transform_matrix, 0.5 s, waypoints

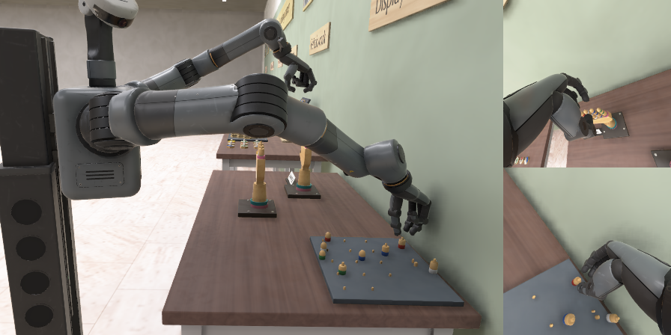R 756 -271 807, 0 1 -100, 99 11 1, 21, tips 17 28 124, 25 65 125, 6 66 125, -13 40 66. L 659 196 1123, 0 0 -100, -100 -3 0, 14, tips 17 -25 107, 26 -68 110, 6 -44 75, -13 -40 67. Base. Camera 130 -974 1156, 29 93 -23, 96 -29 3
right matrix: -0.114 0.994 0.005 0.756 0.993 0.113 0.009 -0.271 0.009 0.006 -1.000 0.807; gripper: 0.021; thumb: 0.017 0.028 0.124; index: 0.025 0.065 0.125; middle: 0.006 0.066 0.125; ring: -0.013 0.040 0.066
left matrix: 0.032 -0.999 0.000 0.659 -0.999 -0.032 0.000 0.196 0.000 0.000 -1.000 1.123; gripper: 0.014; thumb: 0.017 -0.025 0.107; index: 0.026 -0.068 0.110; middle: 0.006 -0.044 0.075; ring: -0.013 -0.040 0.067
base: 0.000 0.000 0.000

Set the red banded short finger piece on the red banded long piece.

right matrix: -0.112 0.994 0.006 0.758 0.994 0.112 0.008 -0.268 0.008 0.007 -1.000 0.793; thumb: 0.018 0.029 0.123; index: 0.025 0.066 0.125; middle: 0.006 0.066 0.124
left matrix: 0.026 -1.000 0.001 0.658 -1.000 -0.026 0.002 0.195 -0.002 -0.001 -1.000 1.122; index: 0.026 -0.067 0.109; ring: -0.013 -0.041 0.066
base: 0.000 0.000 -0.001
